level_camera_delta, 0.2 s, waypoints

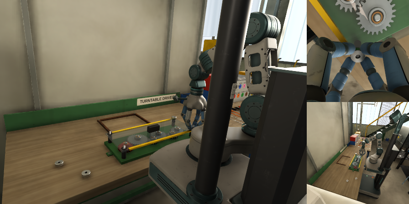R 213 370 845, 0 100 0, 64 0 77, 21, tips 0 -20 157, 19 0 157, 0 21 157, -21 0 157. Base. Camera 443, 2 30 96, 100 -6 0

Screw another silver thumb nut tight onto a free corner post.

R501499500500605500486t500514493i478500487m500477488r522500488 B500500499
